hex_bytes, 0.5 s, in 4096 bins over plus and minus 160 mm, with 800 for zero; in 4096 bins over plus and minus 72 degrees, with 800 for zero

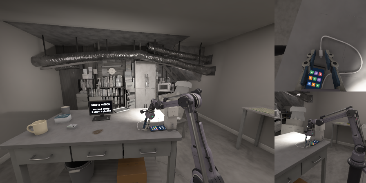R 69 443 736, -33 93 -13, -36 0 93, 30. Camera 465, 0 17 99, 100 0 0

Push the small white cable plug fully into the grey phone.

8007F87F97FB80080DFEE
